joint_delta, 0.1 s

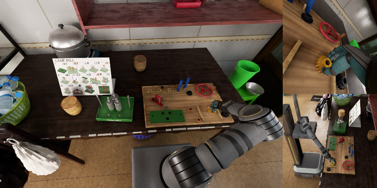R joints 72 66 27 82 -5 5 -38, 442 -394 773, 1 -1 -100, 91 -41 1, 37, tips 13 15 104, 18 64 105, 3 64 105. Torso joints 577. Base. Camera 14 152 1543, 61 -4 -79, -7 -100 0

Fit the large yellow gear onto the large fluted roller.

R500501500500500499500496t500503500i500497500m500496500 B500500500
